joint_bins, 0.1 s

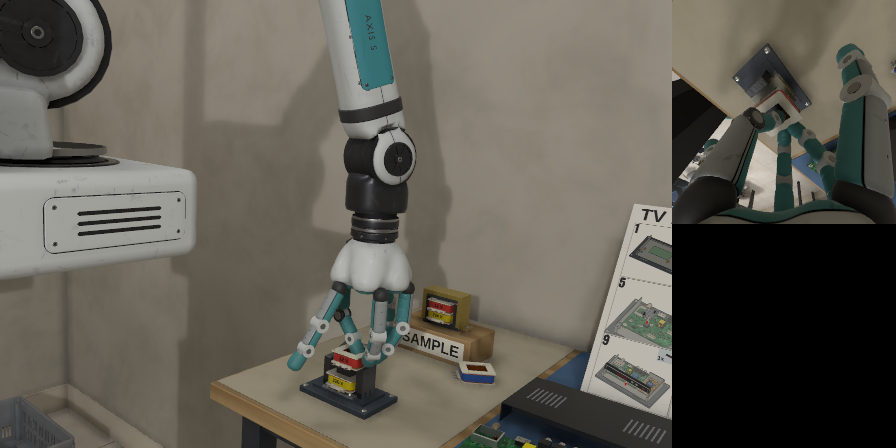R joints 17 32 131 -1 18 74, 423 -109 71, -1 0 -100, 0 -100 0, 7, tips 0 -11 147, 90 -29 145, 7 9 146, -7 10 146, -96 -31 143. Torso joints 749. Base. Camera -153 -565 360, 73 66 -17, 68 -73 6

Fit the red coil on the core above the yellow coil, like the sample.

128 128 128 128 128 128 0 128 122 131 128 128 128 130 132 130 126 131 130 129 128 129 128 128 128 128
